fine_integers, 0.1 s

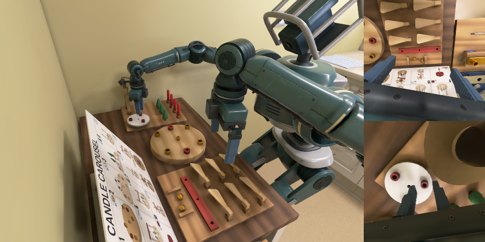R 628 -242 862, 0 0 -100, -30 -95 0, 33. L 400 280 1063, 0 0 -100, 0 100 0, 110. Base. Camera 563 660 1388, -13 -82 -55, -99 15 2
62818,-24221,86173,31026,-4744,-24,3251,40017,28017,106296,23,-31401,-78,11000,0,0,0

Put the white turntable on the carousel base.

62798,-24245,84771,31074,-4761,38,3251,40016,28013,106292,22,-31404,-78,11000,-5,-20,0
